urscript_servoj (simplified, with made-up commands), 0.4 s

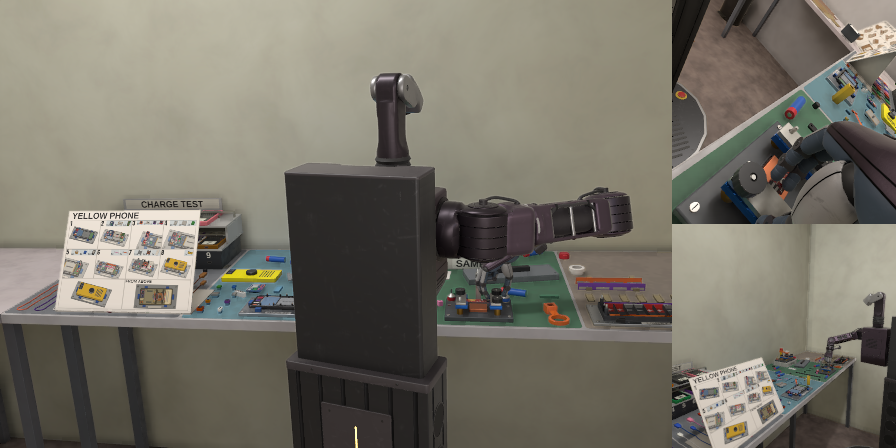R joints 88 43 -104 92 126 -63 -80, 450 -101 57, 0 0 -100, -42 91 0, 28, tips 12 19 104, 20 60 105, 5 60 105, -8 34 55, -18 33 50. Torso joints 613. Base. Camera -1102 -452 669, 86 43 -26, 43 -90 -5
servoj([1.5296, 0.7539, -1.8131, 1.5976, 2.1915, -1.1016, -1.3972])
rq_move(166)
set_thumb([0.012, 0.019, 0.104])
set_index([0.020, 0.060, 0.105])
set_middle([0.005, 0.060, 0.105])
set_ring([-0.008, 0.034, 0.055])
set_little([-0.018, 0.033, 0.050])
set_torso([0.613])
set_base([0.000, 0.000, 0.0000])

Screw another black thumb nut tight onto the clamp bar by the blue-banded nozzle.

servoj([1.5400, 0.8181, -1.8374, 1.7009, 2.1690, -1.0651, -1.3711])
rq_move(164)
set_thumb([0.012, 0.018, 0.104])
set_ring([-0.008, 0.034, 0.056])
set_torso([0.614])
